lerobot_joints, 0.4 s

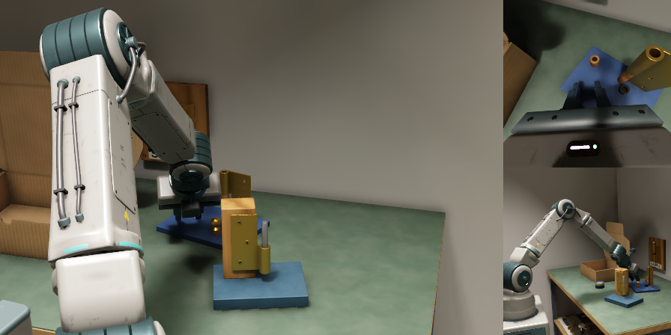R joints -36 45 -25 96 -88 -21 -91, 698 247 900, 55 33 -77, 51 -86 0, 27. Torso joints 504. Base. Camera -394 -332 1494, 86 35 -38, 37 -93 -1
{"j1.pos": -35.9, "j2.pos": 45.0, "j3.pos": -24.5, "j4.pos": 96.4, "j5.pos": -87.6, "j6.pos": -21.2, "j7.pos": -90.9, "grip.pos": 25, "t1.pos": 503.9, "forward.pos": 0.0, "left.pos": 0.0, "turn_left.pos": 0.0}

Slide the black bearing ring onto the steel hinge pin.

{"j1.pos": -43.7, "j2.pos": 47.2, "j3.pos": -39.6, "j4.pos": 89.9, "j5.pos": -116.0, "j6.pos": -32.9, "j7.pos": -51.8, "grip.pos": 27, "t1.pos": 503.9, "forward.pos": 0.0, "left.pos": 0.0, "turn_left.pos": 0.0}
